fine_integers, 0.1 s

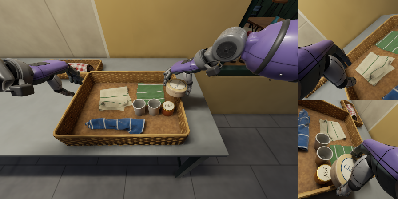R 528 -112 143, 0 0 -100, 59 81 0, 84, tips 15 -2 124, 20 97 126, 4 97 125, -13 96 122. L 473 261 194, 24 -5 -97, -95 21 -24, 34, tips 15 -23 124, 21 -71 126, 4 -71 126, -12 -72 122. Base. Head 0 49. Camera 178 0 465, 66 0 -75, 0 -100 0
52771,-11227,14263,9721,29821,-27,8365,1461,-171,12433,2034,9660,12618,418,9729,12522,-1251,9551,12175,47315,26099,19374,-18667,23130,-2846,3368,1508,-2255,12438,2105,-7105,12566,393,-7142,12573,-1226,-7186,12171,0,0,0,8,8500

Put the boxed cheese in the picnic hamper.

50371,-10028,14263,7484,30458,-21,6845,1527,673,12486,1968,9147,12714,434,9553,12526,-1255,9554,12177,47314,26103,19329,-18672,23133,-2840,3367,1527,-2320,12512,2102,-7110,12564,396,-7147,12570,-1223,-7191,12167,22,1,1,18,8494
